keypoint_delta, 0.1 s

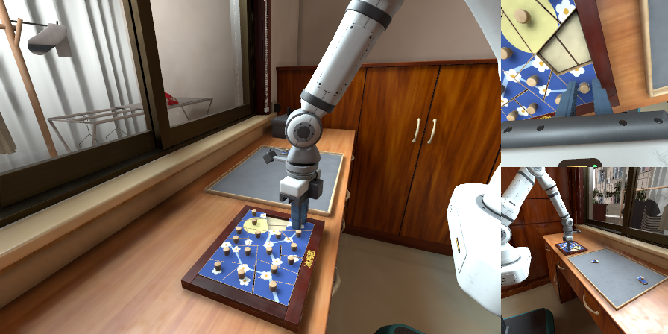R 106 333 477, 1 100 0, 60 0 80, 21. Camera 369, -1 37 93, 100 3 0

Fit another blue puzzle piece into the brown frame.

R500500500497500496503500503
